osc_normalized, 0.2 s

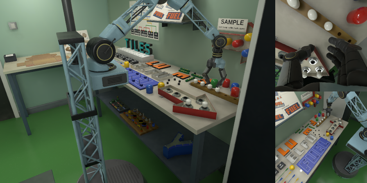R 776 -151 121, 0 -1 -100, 60 -80 0, 43, tips 0 -34 176, 30 32 178, 0 32 178, -30 31 178. Camera -162 -1074 630, 34 84 -42, 92 -39 -4

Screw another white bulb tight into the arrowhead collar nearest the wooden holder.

[0.200, 0.055, -0.030, 0.003, 0.007, 0.533, 0.44, 0.000, 0.000, 0.000, 0.000, 0.000, 0.000, 0.000, 0.000, 0.000, 0.000, 0.000, 0.000]
